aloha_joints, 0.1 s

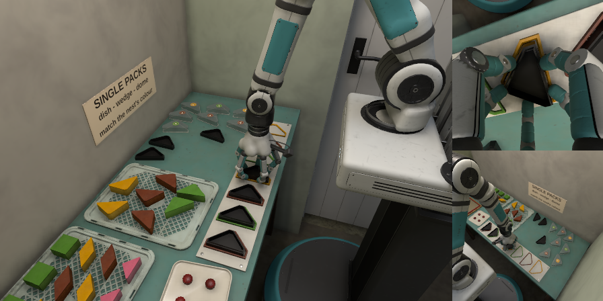R joints -8 27 140 0 13 -10, 380 47 25, 0 0 -100, 95 31 0, 57, tips 0 -36 146, 35 -11 146, 22 29 146, -21 30 146, -35 -11 146. Torso joints 717. Base. Camera 234 736 662, 26 -74 -62, -94 -33 0
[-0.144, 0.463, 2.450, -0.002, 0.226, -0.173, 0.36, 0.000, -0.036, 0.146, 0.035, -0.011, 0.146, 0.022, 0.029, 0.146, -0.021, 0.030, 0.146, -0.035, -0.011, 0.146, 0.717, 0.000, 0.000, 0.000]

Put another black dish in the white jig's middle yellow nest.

[-0.144, 0.463, 2.451, -0.002, 0.225, -0.173, 0.38, 0.000, -0.037, 0.146, 0.036, -0.011, 0.146, 0.022, 0.030, 0.146, -0.021, 0.031, 0.146, -0.036, -0.011, 0.146, 0.717, 0.000, 0.000, 0.000]
